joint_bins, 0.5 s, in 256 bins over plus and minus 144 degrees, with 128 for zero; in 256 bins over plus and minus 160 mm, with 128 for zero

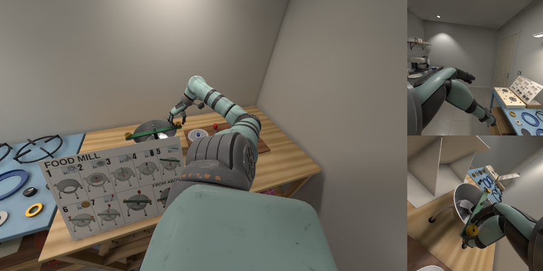R joints -28 59 47 88 127 -100 -28, 228 -621 171, 0 0 -100, 88 48 0, 32, tips 13 17 104, 18 61 105, 3 62 106. L joints 29 123 18 133 -122 70 -72, 389 249 586, 70 -47 -54, -67 -69 -27, 81, tips 13 10 103, 18 -89 104, 3 -89 105. Torso joints 355. Base. Head -80 43. Camera 20 -83 631, 11 -72 -69, -98 -17 3

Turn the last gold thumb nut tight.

134 135 120 117 142 113 114 102 128 128 128 128 128 128 128 128 128 128 128 128 128 128 128 128 255 128 128 128 128 128 128 128 128 128 128 128 128 128 128 128
